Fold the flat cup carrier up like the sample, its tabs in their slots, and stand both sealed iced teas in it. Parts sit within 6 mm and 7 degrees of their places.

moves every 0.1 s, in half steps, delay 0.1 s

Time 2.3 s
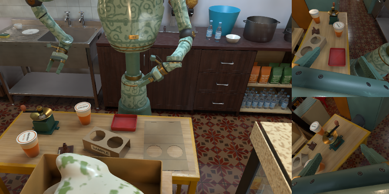C535 R353667559466568435423519561110e341564588 L493661517421561504518516597110e562616582

hold
R506500496500492504500 L504502495499498497500
R515500489504480512500 L509506486496494494500
R532502478506458524500 L518510469490488488500
R550506465510436536500 L529516453484480479500
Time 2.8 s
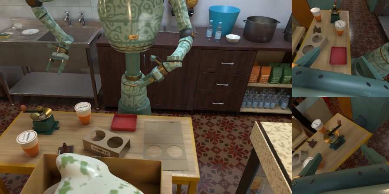C535 R355667557468567433416514553110e341565589 L494662515423563501516518597110e562616582

R563508460508422546500 L536516441480476475500
R570506456506416552500 L540514436475476475500
R574506458502414556500 L542506435473476477500
R576506458497414559500 L545500434473476477500
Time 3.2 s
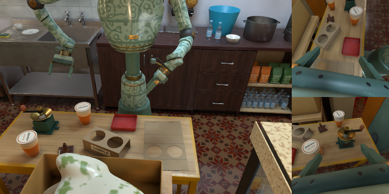C535 R368668549487563423402480500110e342569590 L502665503436574479504531595110e562616582

R580506460492414559500 L546490436472476479500
R583506463489416558500 L546484436471478480500
R585506464483418560500 L544478440469480482500
R586506465479418560500 L542470441468482483500
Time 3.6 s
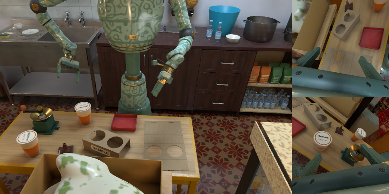C535 R385670540510557418436441451110e344575590 L511663489452575455496549587110e562616582

R586506466475420561500 L541464443467482485500
R587508469473422560500 L540460445466484487500
R589508470468424561500 L538456450468486488500
R590508472464424559500 L535450453468488490500
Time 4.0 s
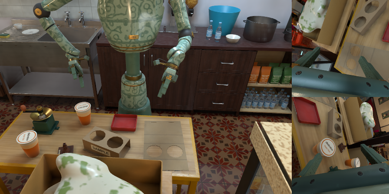C535 R403671533532551420500416446110e347582590 L519655478466566433492569572110e560617583

R590510472463426558500 L534446455468488490500
R590510472458426559500 L533444459467490492500
R588512472456428558500 L530440460467492492500
R587512473454428558500 L529438464466492493500
